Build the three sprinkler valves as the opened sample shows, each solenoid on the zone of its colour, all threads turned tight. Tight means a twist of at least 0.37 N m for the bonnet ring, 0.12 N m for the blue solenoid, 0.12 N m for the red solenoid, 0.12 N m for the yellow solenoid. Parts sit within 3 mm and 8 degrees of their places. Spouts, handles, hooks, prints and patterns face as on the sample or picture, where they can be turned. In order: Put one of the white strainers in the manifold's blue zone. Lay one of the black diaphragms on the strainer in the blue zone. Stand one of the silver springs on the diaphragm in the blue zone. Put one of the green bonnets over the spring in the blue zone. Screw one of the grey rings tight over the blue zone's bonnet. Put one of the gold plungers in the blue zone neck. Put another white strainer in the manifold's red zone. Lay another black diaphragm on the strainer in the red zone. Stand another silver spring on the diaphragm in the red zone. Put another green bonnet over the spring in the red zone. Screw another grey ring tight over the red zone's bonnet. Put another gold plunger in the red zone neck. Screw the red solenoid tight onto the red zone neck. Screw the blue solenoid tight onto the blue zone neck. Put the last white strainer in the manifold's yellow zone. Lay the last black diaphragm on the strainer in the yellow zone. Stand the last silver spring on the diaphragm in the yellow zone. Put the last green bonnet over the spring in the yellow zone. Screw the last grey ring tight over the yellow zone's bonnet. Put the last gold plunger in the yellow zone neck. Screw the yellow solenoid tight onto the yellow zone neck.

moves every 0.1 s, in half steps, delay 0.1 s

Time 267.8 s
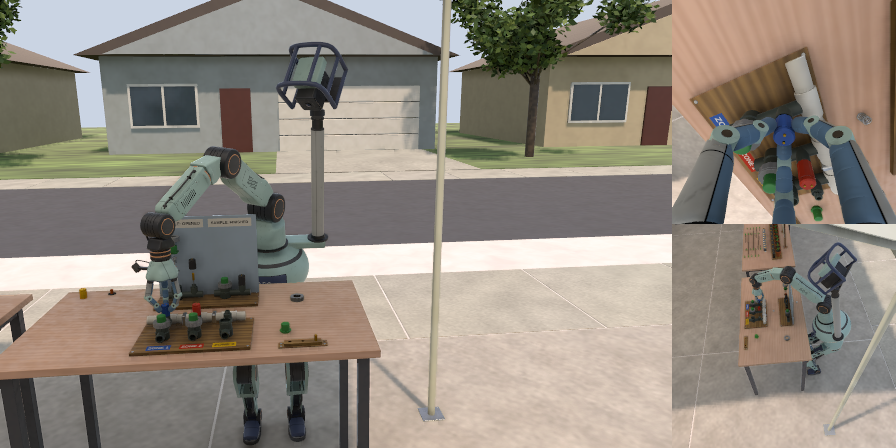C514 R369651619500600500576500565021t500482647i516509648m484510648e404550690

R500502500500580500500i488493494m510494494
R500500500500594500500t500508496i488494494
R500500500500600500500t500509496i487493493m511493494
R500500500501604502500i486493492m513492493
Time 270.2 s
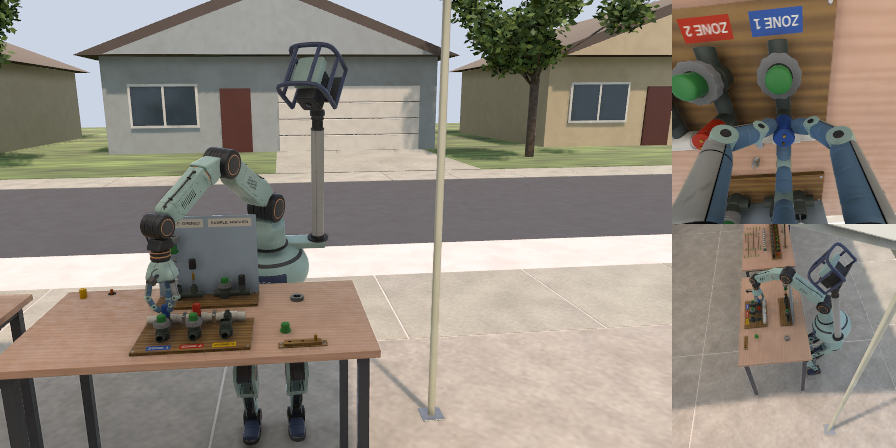C514 R369652619500600500424500565019t500482646i515509646m485509646e404551690

R500498500500602500500
R500500500500600500500
R500500500500590500500
R500498500500578500500
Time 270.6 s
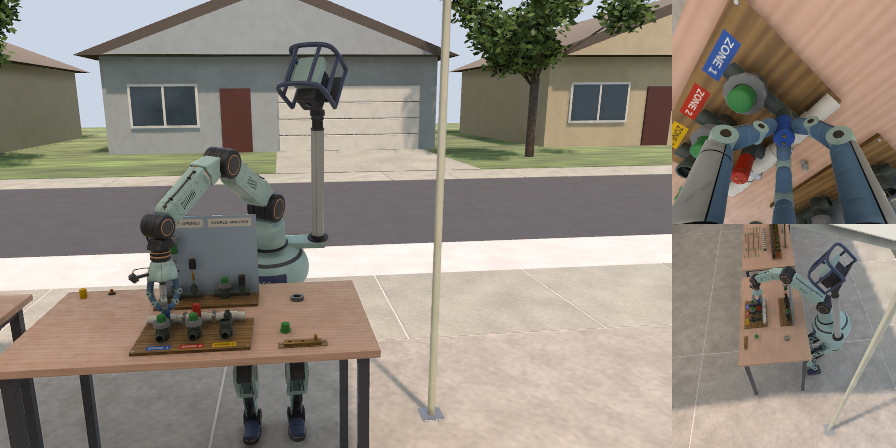C514 R369652619500600500480500598019t500482646i515509646m485509646e404551690

R500498500500556500500
R500500500500538500500
R500500500500520500500t500508497i488493494m512493494
Rt500506497i490495495m510495495
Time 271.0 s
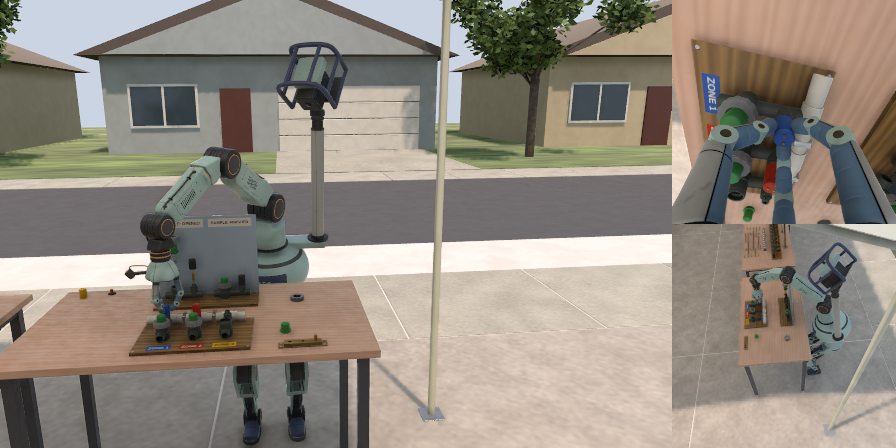C514 R369652619500600500525500597019t500482646i515509646m485509646e404551689

hold
Rt500507497
Rt500505498i492496496m508496496
R500498500500496500500t500502500i497499499m503499499
R500498500500490500500t500499500i501500500m499500500
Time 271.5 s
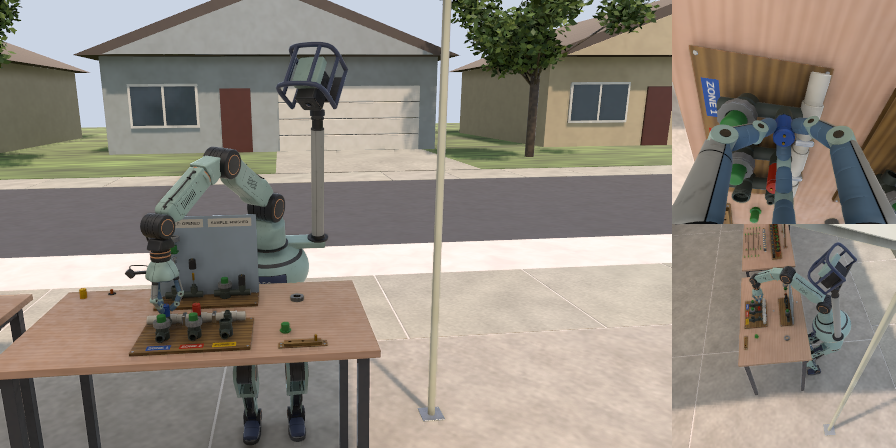C514 R369652619500600500527500596020t500482646i515509647m484509646e404551689

R500500500500476500500t500497500i503501500m497502500
R500500500500458500500t500495500i504502500m496503500
R500500500500428500500t500493500i506503500m495504500
R500500500500402500500t500496500
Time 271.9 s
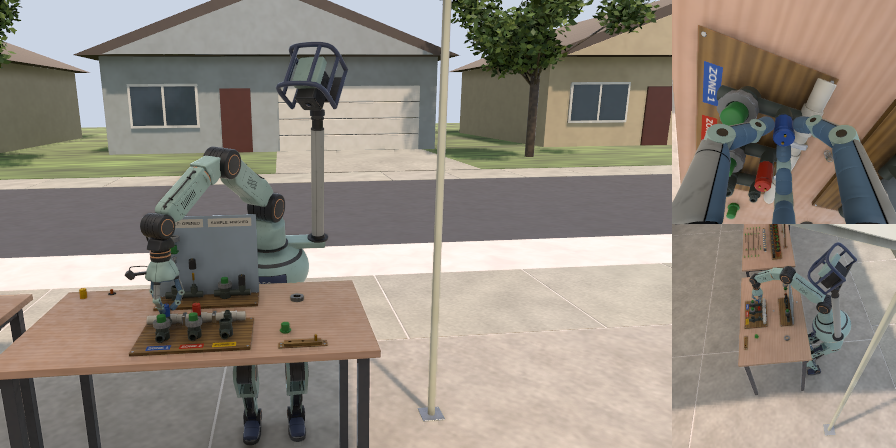C514 R369652619500600500502500600028t500478646i518511647m481511647e404551689

R500500500500392500500i503501500m498501500
R500500500500390500500
R500500500500392500500
R500500500500390500500
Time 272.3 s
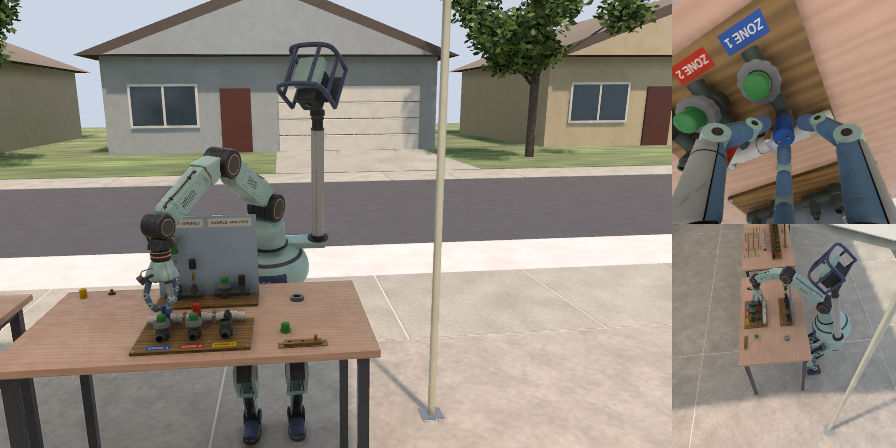C514 R369652619500600500429500571035t500475646i522512647m478513647e404551690

R500500500500390500500
R500500500502390499500
R500500500502390499500
R500500500500390500500
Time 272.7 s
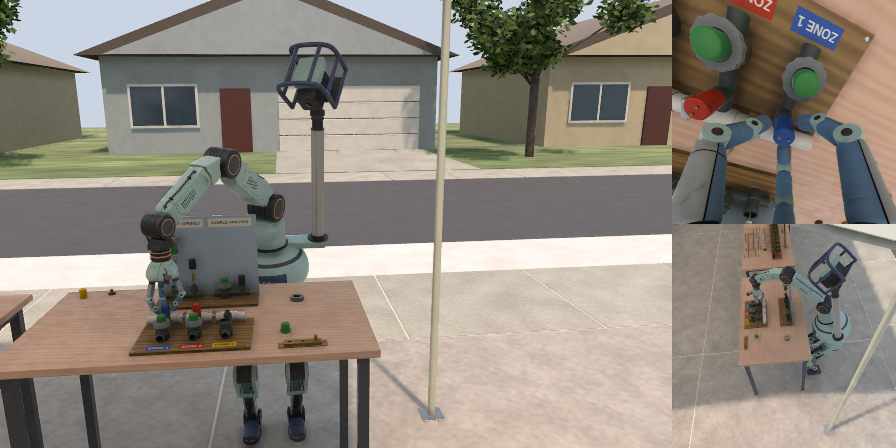C514 R369651619500600500400500495035t500475646i522512647m478513647e404551689

R500500500500390500500
R500500500500390500500
R500500500502390499500
R500500500502392499500
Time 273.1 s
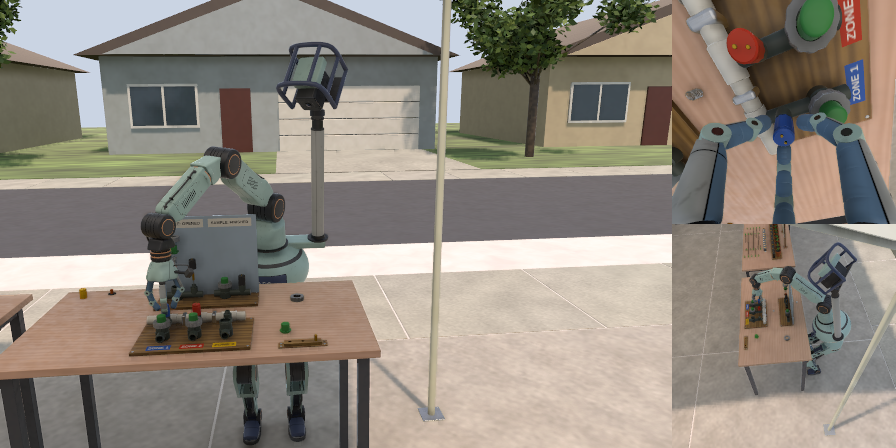C514 R369651619500600500445500417035t500475646i522512647m478513647e404551689

R500500500500390500500
R500500500500390500500
R500500500500392500500
R500500500502390499500
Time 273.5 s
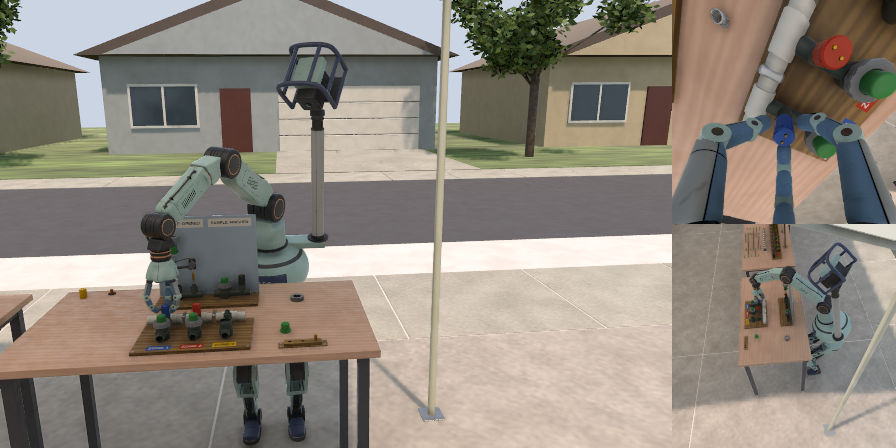C514 R369651619500600500515500401035t500475646i522512647m478513647e404551690

R500500500502392499500
R500500500500388500500
R500500500500388500500
R500500500500390500500
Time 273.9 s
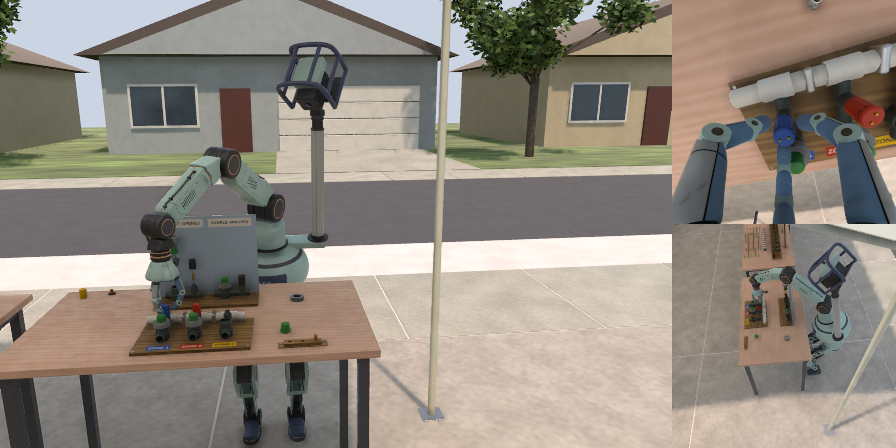C514 R369651619500600500588500453035t500475646i522512647m478513647e404551689

R500502500500390500500
R500500500500390500500
R500500500500402500500
R500500500500420500500
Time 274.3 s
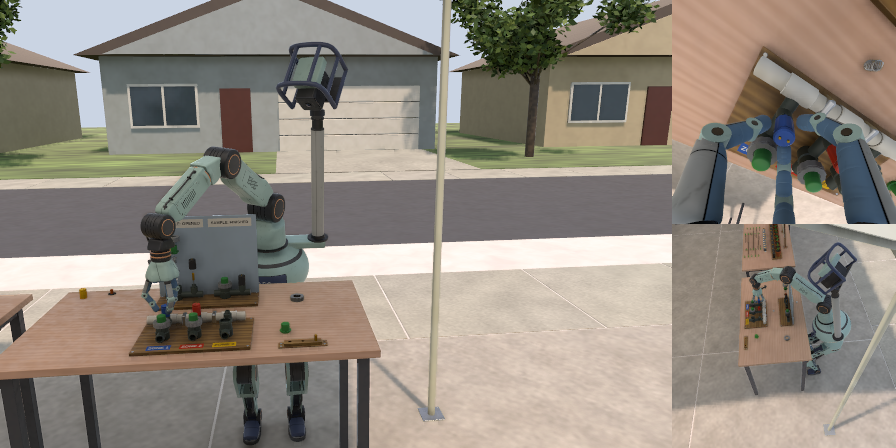C514 R369652619500600500598500522035t500475646i522512647m478513647e404551690

R500500500500442500500
R500500500500464500500
R500500500500480500500
hold
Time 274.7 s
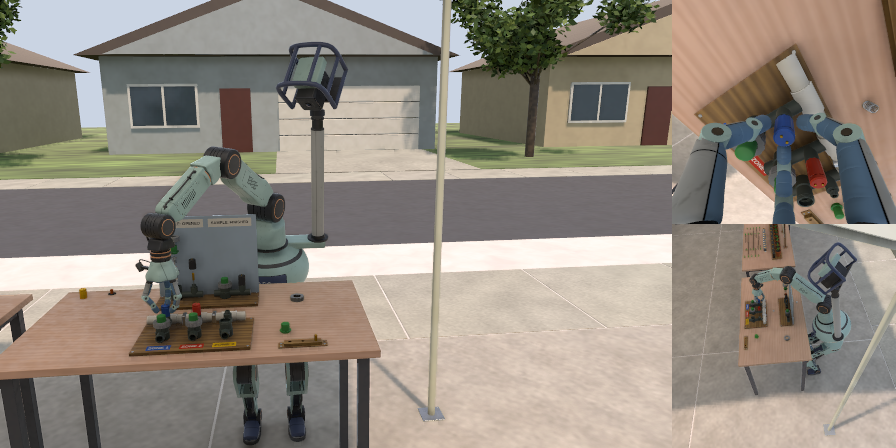C514 R369652619500600500582500558035t500475646i522512647m478513647e404551690

hold
R500500500500504500500t500504500i495498500m505497500
R500500500500506500500
R500500500500508500500t500504500i495497500m505497500
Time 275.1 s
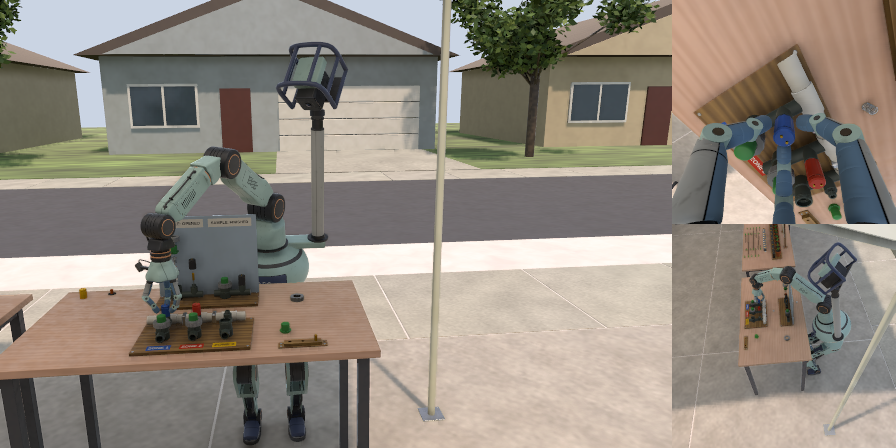C514 R369652619500600500582500557031t500476646i520512647m480512647e404551690

R500500500500512500500t500504501i495497500m505497500
R500500500500526500500t500504501i495497500m505497500
R500500500500540500500t500505500i497499500m501499500
R500500500500552500500t500502499m502498499
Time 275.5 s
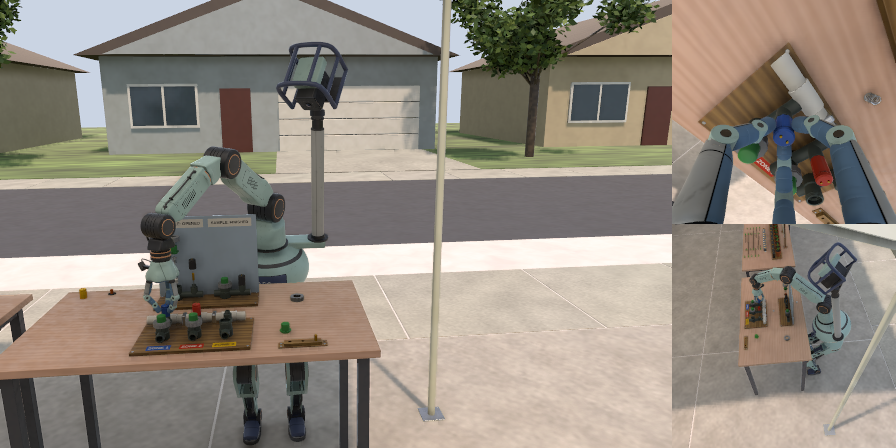C514 R369652619500600500590500544022t500481647i517509648m484510648e404551690

R500500500500564500500t500506497i492496496m508495496
R500500500500582500500t500510495i486492492m515491492
R500500500500596500500t500513493i482490489m518489489
R500500500500606500500t500513494i482491490
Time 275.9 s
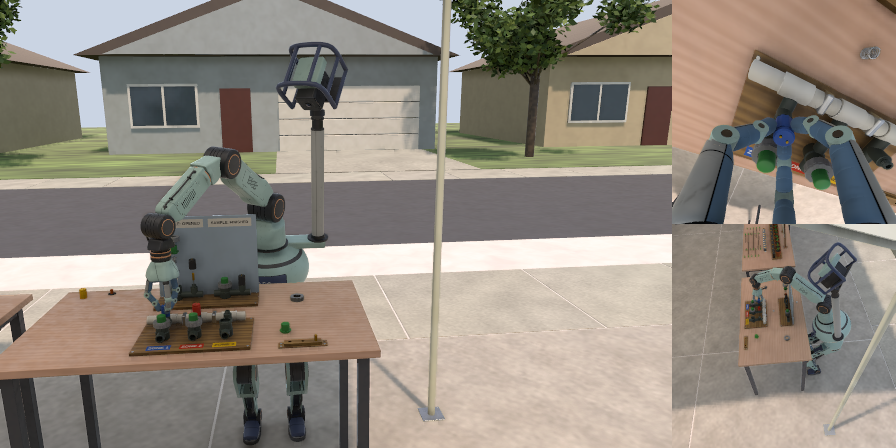C514 R369652619500600500598500481019t500482646i516508647m485509647e404551690

R500500500500608500500m517490490
R500500500500608500500
R500500500500610500500m516490491
R500500500500606500500
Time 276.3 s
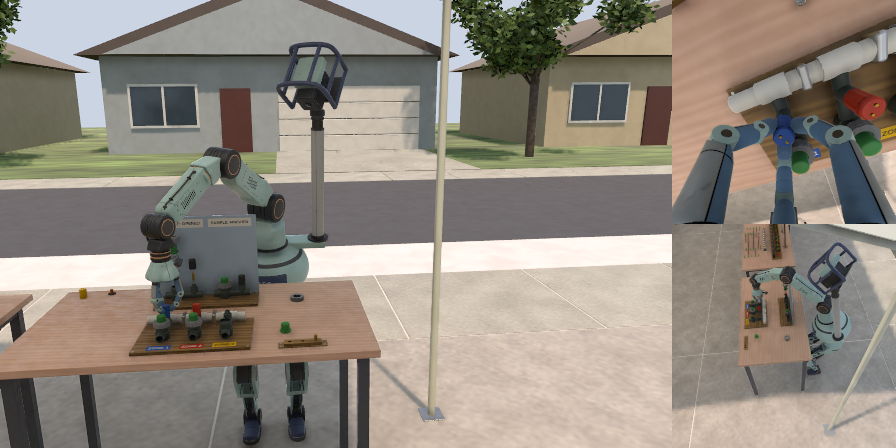C514 R369652619500600500553500415019t500482646i515508647m485509647e404551689

R500500500500608500500
R500500500500608500500
R500500500500608500500
R500500500500608500500
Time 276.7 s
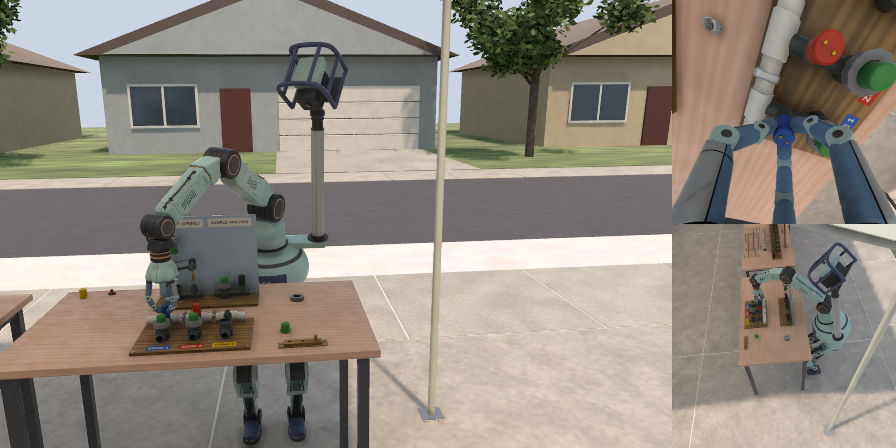C514 R369652619500600500485500401019t500482646i515508647m485509647e404551689

R500500500500610500500
R500500500500608500500
R500500500501606502500
R500500500500606503500
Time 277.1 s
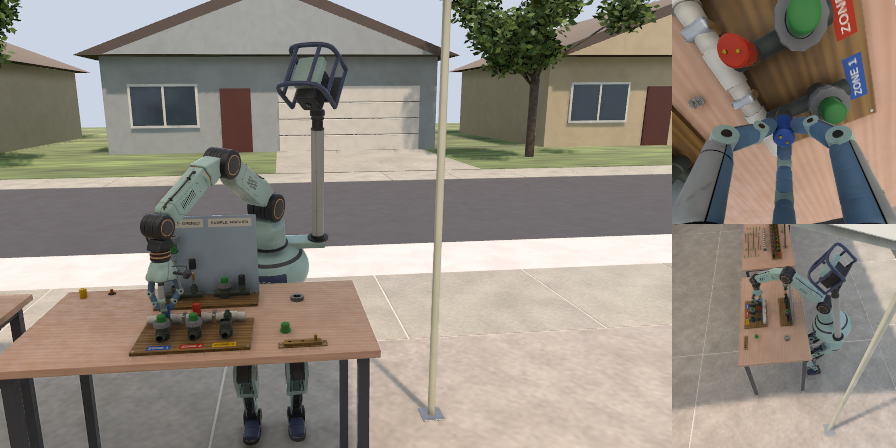C514 R369652619500600500412500452019t500482646i515508647m485509647e404551689

R500500500498608501500
R500498500500610500500
R500500500500606500500
R500500500498594501500i482494491m515489491
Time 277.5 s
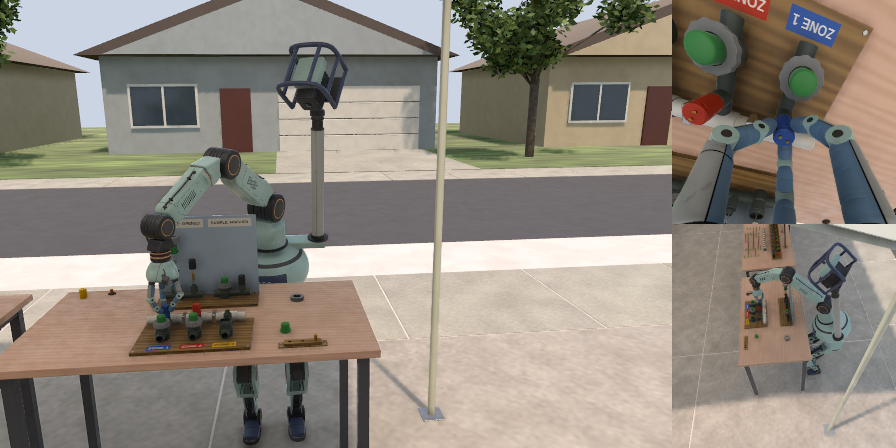C514 R369652619500600501402500521019t500482646i516507647m486510647e404551689

R500498500498580501500
R499500498500560500500i480496491m514486491
R499500498500546500500
R499498498500534500500i478499490m511483491
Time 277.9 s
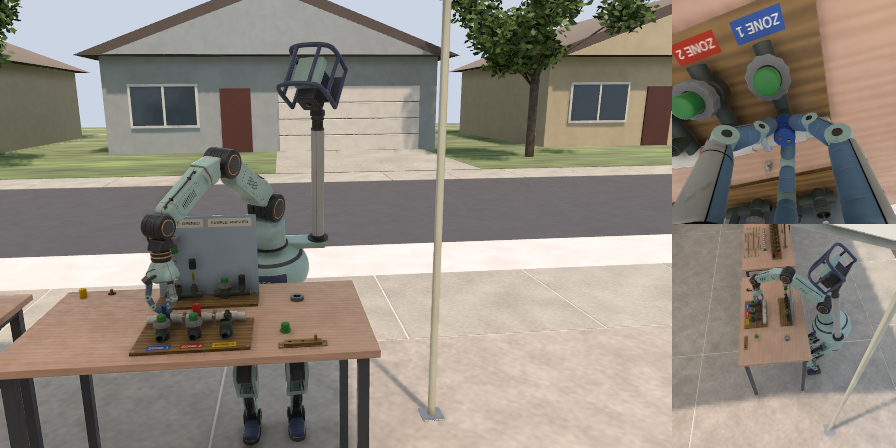C514 R369652619500600500427500569019t500483646i518504647m489513646e404551689

R499498498500522500500i477501490m509481491
R497500500500512500500
Ri476503491m508479491
Ri476504491m508478491
